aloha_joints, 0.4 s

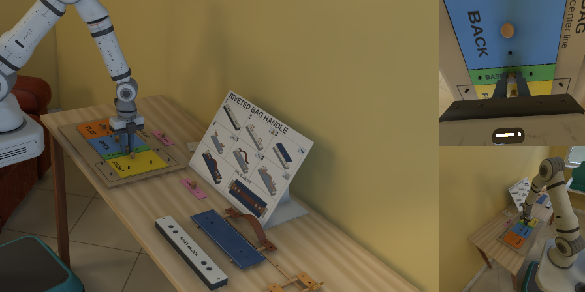R joints 38 33 126 0 21 -119, 391 -256 33, 0 0 -100, 99 -15 0, 17. Torso joints 501. Camera -551 -1620 955, 63 61 -47, 73 -68 9
[0.659, 0.571, 2.197, 0.003, 0.371, -2.083, 0.16, 0.501]

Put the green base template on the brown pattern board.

[0.659, 0.579, 2.195, 0.003, 0.366, -2.082, 0.00, 0.501]
